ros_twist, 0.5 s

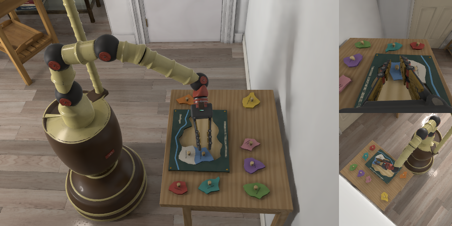R 686 196 72, 56 -61 -56, -74 -67 0, 28. Camera 1145 -433 1239, -46 45 -77, 76 65 -8

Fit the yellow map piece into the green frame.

twist: {linear: {x: -0.009, y: 0.206, z: 0.030}, angular: {x: -0.01, y: 0.01, z: 0.25}}
gripper: {position: 0.074}
